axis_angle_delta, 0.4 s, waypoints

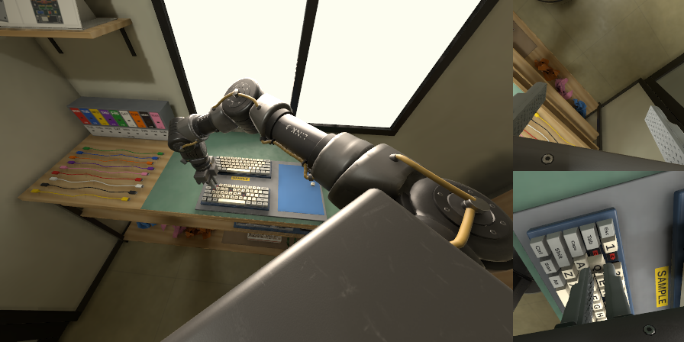R 578 -118 851, -10 -12 -99, 78 -63 0, 13. L 432 452 1194, 0 0 -100, 0 100 0, 110. Head -33 50. Camera 115 -40 1457, 54 -35 -77, -54 -84 0

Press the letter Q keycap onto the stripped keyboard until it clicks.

right position: 0.1 0.2 -0.6; rotation: 0.42 0.01 0.91 0.3; gripper: 0.3
left position: 0.1 -0.1 0.1; rotation: 0.41 -0.03 -0.91 0.1
